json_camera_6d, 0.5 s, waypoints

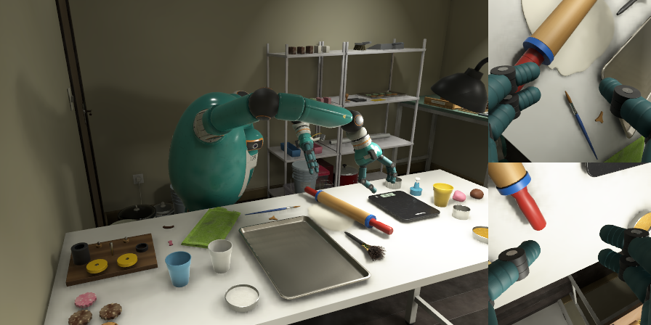R 454 70 1222, 48 85 20, 86 -50 8, 50, tips 0 -34 145, 12 33 147, -12 33 147. L 277 20 1487, 18 90 -39, -27 -33 -90, 50, tips 0 34 146, 12 -33 146, -12 -33 146. Base. Camera 652, -3 -94 -33
{"right": {"position": [0.454, 0.070, 1.222], "rotation": [-0.169, -0.129, 0.977, 0.860, -0.504, 0.082], "gripper": 0.050, "thumb": [0.000, -0.034, 0.145], "index": [0.012, 0.033, 0.147], "middle": [-0.012, 0.033, 0.147]}, "left": {"position": [0.277, 0.020, 1.487], "rotation": [0.946, -0.269, -0.183, -0.269, -0.333, -0.904], "gripper": 0.050, "thumb": [0.000, 0.034, 0.146], "index": [0.012, -0.033, 0.146], "middle": [-0.012, -0.033, 0.146]}, "base": [0.000, 0.000, 0.000]}

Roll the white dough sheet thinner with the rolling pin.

{"right": {"position": [0.460, 0.121, 1.227], "rotation": [-0.273, 0.077, 0.959, 0.812, -0.516, 0.272], "gripper": 0.050, "thumb": [0.000, -0.034, 0.145], "index": [0.012, 0.033, 0.146], "middle": [-0.012, 0.033, 0.147]}, "left": {"position": [0.273, 0.038, 1.501], "rotation": [0.786, -0.332, -0.520, -0.602, -0.221, -0.768], "gripper": 0.050, "thumb": [0.000, 0.034, 0.145], "index": [0.012, -0.032, 0.146], "middle": [-0.012, -0.033, 0.146]}, "base": [0.000, 0.000, 0.000]}
